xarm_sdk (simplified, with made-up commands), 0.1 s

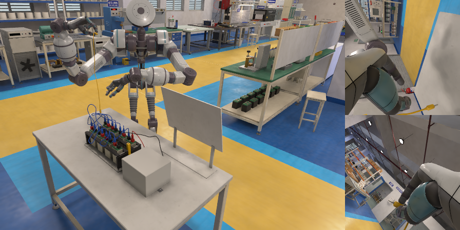R 566 -329 698, 45 73 -52, -7 61 79, 0, tips 22 44 153, 25 71 154, 9 55 79. L 571 -265 253, 43 -65 -62, 83 55 -1, 18, tips 22 -32 153, 23 -84 155, 9 -55 92. Base. Camera 2305 -80 920, -88 15 -44, 16 99 3
right.set_servo_cartesian([565.6, -328.7, 697.6, 123.2, 19.3, 160.1])
right.set_gripper_position(0)
right.move_thumb(21.7, 43.9, 152.9)
right.move_index(24.9, 71.0, 154.3)
right.move_middle(8.6, 55.5, 78.6)
left.set_servo_cartesian([571.5, -265.1, 252.5, -179.2, 51.4, 124.3])
left.set_gripper_position(126)
left.move_thumb(21.7, -31.6, 152.6)
left.move_index(22.7, -84.3, 154.6)
left.move_middle(9.0, -54.9, 92.3)
base.move(0.0, 0.0, 0.0)

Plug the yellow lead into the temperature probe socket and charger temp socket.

right.set_servo_cartesian([565.6, -328.6, 697.7, 123.2, 19.3, 160.1])
right.move_thumb(23.9, 56.7, 148.9)
right.move_index(26.4, 60.3, 150.6)
right.move_middle(8.6, 54.6, 79.1)
left.set_gripper_position(127)
left.move_thumb(21.8, -31.3, 152.7)
left.move_index(22.7, -83.9, 154.6)
left.move_middle(8.9, -54.4, 91.5)
